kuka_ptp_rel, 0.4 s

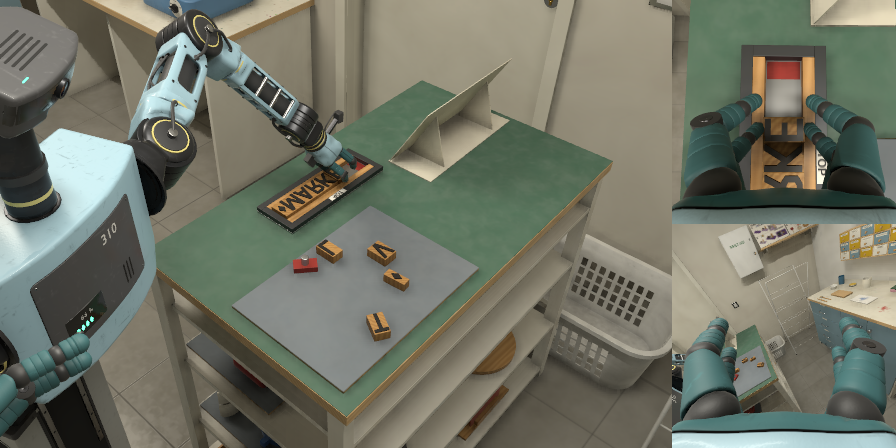R joints 27 53 42 128 -70 82 -71, 367 -274 551, 66 75 -10, 68 -65 -34, 112, tips 19 -66 131, 19 66 131, -19 66 131, -19 -66 131. L joints 54 117 -110 91 -128 18 -6, 165 757 43, 21 52 -83, 93 -36 1, 44, tips 18 30 131, 19 -30 131, -19 -31 131, -19 31 132. Torso joints 781. Base. Camera 659 -486 1032, -28 70 -66, 93 37 0

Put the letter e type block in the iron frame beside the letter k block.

L: PTP_REL {A1 -0.05, A2 0.03, A3 0.04, A4 0.04, A5 0.00, A6 -0.01, A7 0.01}
L: GRIP(58.9)
L: SET_thumb({thumb_x 0.0, thumb_y 11.8, thumb_z 0.0})
L: SET_index({index_x 0.0, index_y -11.7, index_z -0.1})
L: SET_middle({middle_x 0.0, middle_y -12.7, middle_z 0.4})
L: SET_ring({ring_x 0.0, ring_y 12.6, ring_z -0.7})
